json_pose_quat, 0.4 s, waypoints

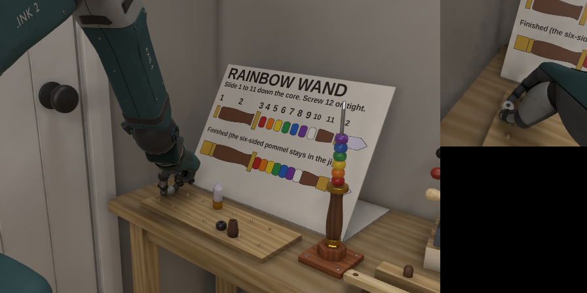R 750 95 27, 24 44 -87, 88 -48 0, 8, tips 16 30 125, 16 61 126, 6 44 74. Camera -128 -325 434, 90 32 -31, 33 -94 0
{"arm": {"position": [0.750, 0.095, 0.027], "rotation": [0.132, -0.830, -0.494, -0.222], "gripper": 0.008, "thumb": [0.016, 0.030, 0.125], "index": [0.016, 0.061, 0.126], "middle": [0.006, 0.044, 0.074]}}

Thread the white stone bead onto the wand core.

{"arm": {"position": [0.750, 0.095, 0.032], "rotation": [0.131, -0.830, -0.495, -0.221], "gripper": 0.000, "thumb": [0.016, 0.036, 0.123], "index": [0.016, 0.055, 0.124], "middle": [0.006, 0.044, 0.069]}}
